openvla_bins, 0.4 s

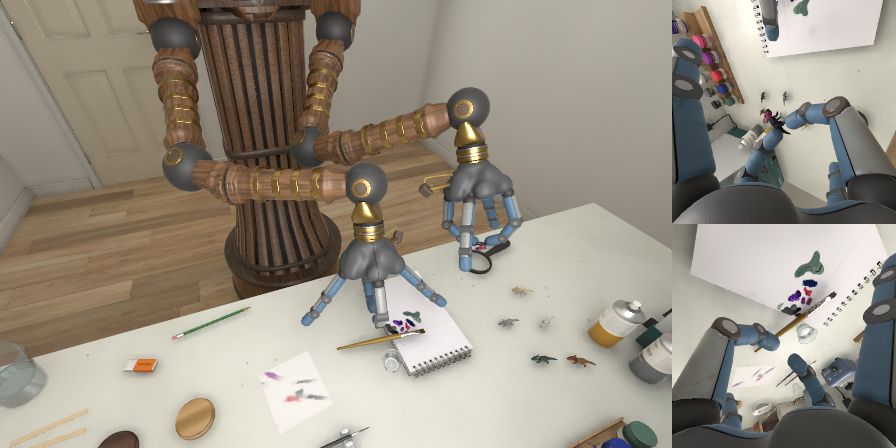R 83 196 663, 10 95 29, 9 28 -96, 23, tips 0 -22 163, 143 0 160, 0 21 163, -143 0 160. L 316 44 678, 20 96 20, -78 3 62, 12, tips 0 16 163, 132 0 168, 0 -16 163, -132 0 168. Camera 650, 1 -76 -65

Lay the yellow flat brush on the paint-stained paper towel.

129 138 131 130 128 129 31 128 128 128 128 128 128 128 128 128 128 128 128 127 128 128 128 128 128 0 128 128 128 128 128 128 128 128 128 128 128 128
